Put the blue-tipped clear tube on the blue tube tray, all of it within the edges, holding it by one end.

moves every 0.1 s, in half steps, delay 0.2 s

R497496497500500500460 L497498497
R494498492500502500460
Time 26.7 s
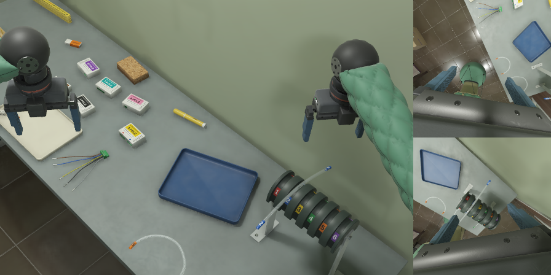C550 R572725442500600500599500511110e603696322 L418716434500600500599500512110e305680380

R488502486500508500460
R476510476500516500460
R463520463500524500465
R456524455500532500500
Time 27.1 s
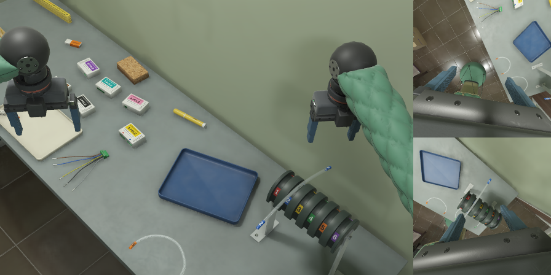C550 R568727439500600500600500503052e604696320 L418716434500600500599500512110e305680380

R449528448500536500500
R447528448500536500500
R447530448500536500500
R447530450500536500500
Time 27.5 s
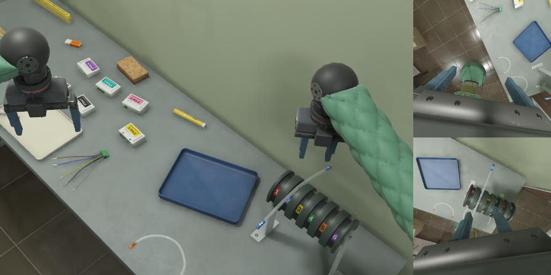C550 R559733430500600500598500480046e607700314 L418716434500600500599500512110e305680380

R445530447500538500500
R447528448499536502500
R446528445499536502500
R449526450500534500500
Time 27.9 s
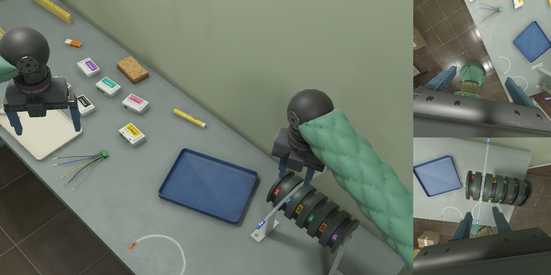C550 R548740419500600500589500454046e608700308 L418716434500600500599500512110e305680380

R452526453500534500500
R461520463499526502500
R475512473499516502500
R486504485500508500500
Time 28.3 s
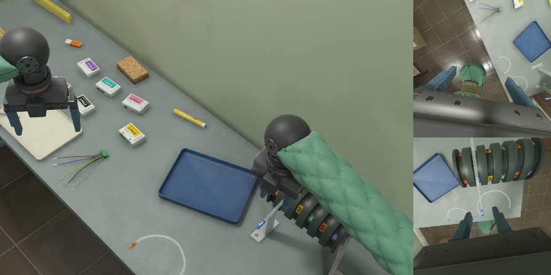C550 R537747409500600500575500433046e607698304 L418716434500600500599500512110e305680380

R494500492500504500500
hold
hold
hold
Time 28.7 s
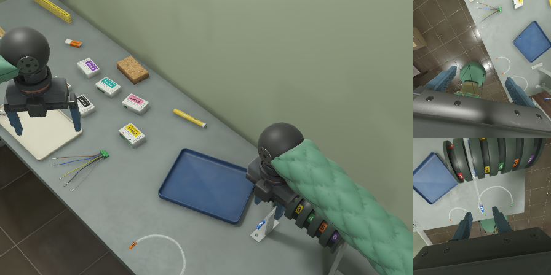C550 R537747408500600500573500431046e607698303 L418716434500600500599500512110e305680380

hold
hold
R497494495
R495494494
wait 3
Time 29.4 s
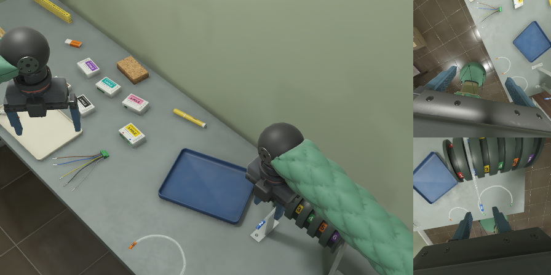C550 R536747408500600500573500431046e606697303 L418716434500600500599500512110e305680380

R497514501500502500489
R495532503
R493550502500502500500
R495558503500502500500
R496548501
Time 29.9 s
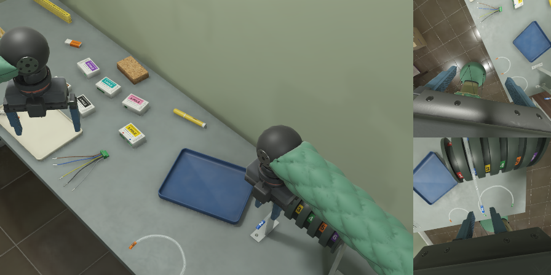C550 R536752409500600500572500431035e607699304 L418716434500600500599500512110e305680380

R496530499
R497510497
hold
hold
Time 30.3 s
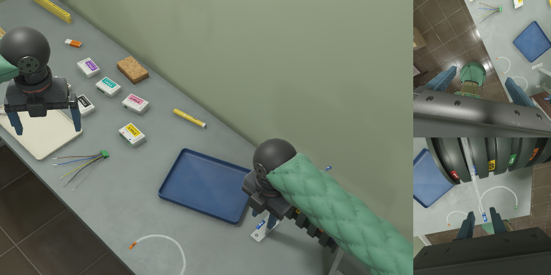C550 R535762409500600500572500430035e608702306 L418716434500600500599500512110e305680380

hold
R499498497500500500466
hold
hold
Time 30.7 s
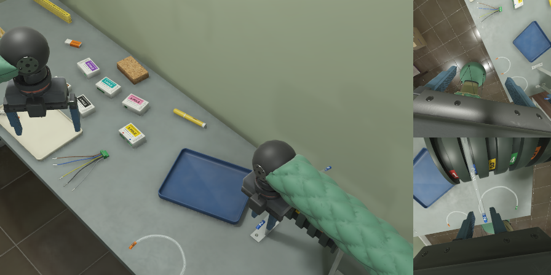C550 R535762409500600500572500430035e608702306 L418716434500600500599500512110e305680380

hold
hold
hold
hold
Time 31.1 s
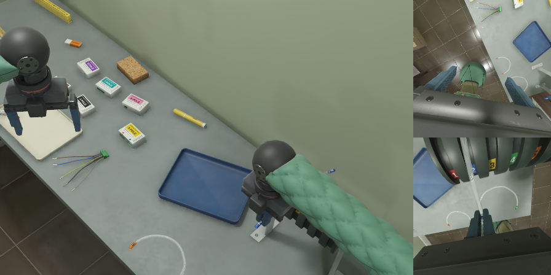C550 R535762409500600500572500430007e608702306 L418716434500600500599500512110e305680380

hold
hold
hold
hold
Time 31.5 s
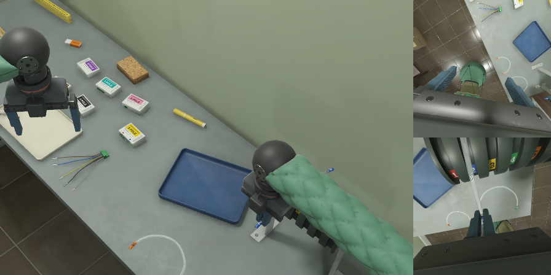C550 R535762409500600500572500430007e608702306 L418716434500600500599500512110e305680380

hold
R499488497
R499478497
R499464497
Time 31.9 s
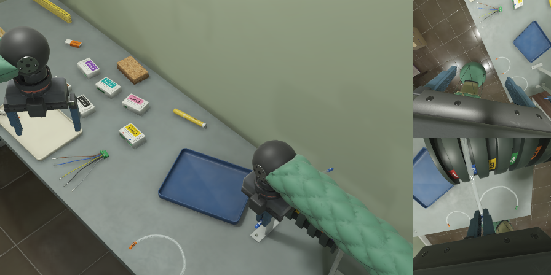C550 R535761409500600500572500430007e608702306 L418716434500600500599500512110e305680380

R499452497
R497436497
R494424500
R485420508500502500500
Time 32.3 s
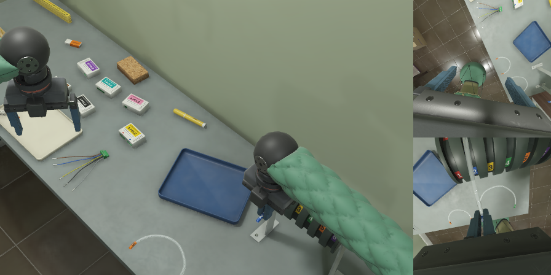C550 R535752409500600500571500430007e607698305 L418716434500600500599500512110e305680380

R476424518500504500500
R462434528500506500500
R451450537500506500500
R439466548500508500500
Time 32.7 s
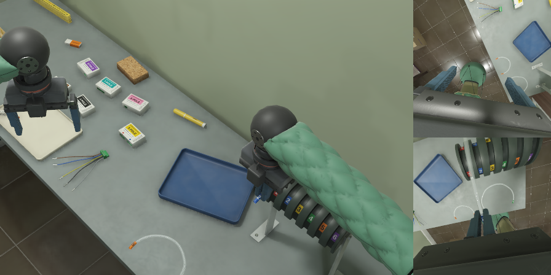C550 R530736413500600500570500428007e600686308 L418716434500600500599500512110e305680380

R431484554502510501500
R425502560502512501500
R423520560502512501500
R425536558502510501500
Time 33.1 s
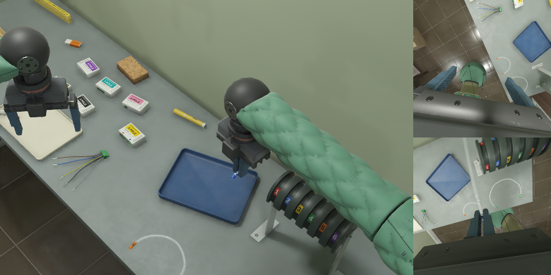C550 R516733425500600499564499423007e587670320 L418716434500600500599500512110e305680380

R431550554502510501500e455488597
R438562550502510501500e472512602
R444574545502510501500e473518600
R449582541502508501500e482532597
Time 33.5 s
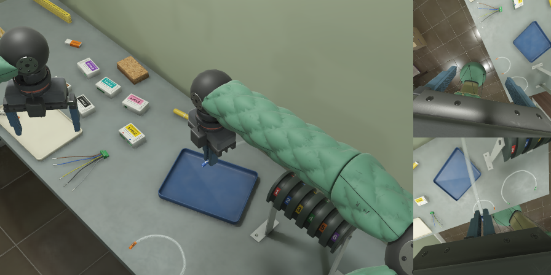C550 R501743438501600499558499419007e577665338 L418716434500600500599500512110e306680380

R451590537502508501500e478534596
R453594536501508503500e480540598
R454590534502508501500e481544595 L497496497
R461580530502508501500e474536584
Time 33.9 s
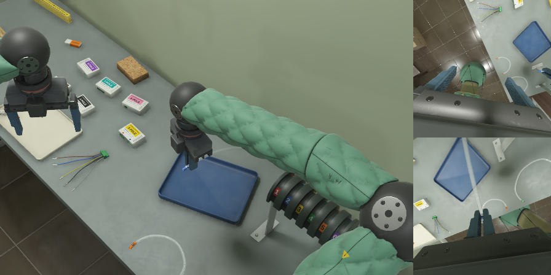C550 R491763447501600499553499415007e572671357 L418716434500600500599500512110e306680380

R464572527502506501500e476538576
R471554520502506501500e488546565
R479544514e488538553
R486528510500502500500e484520537
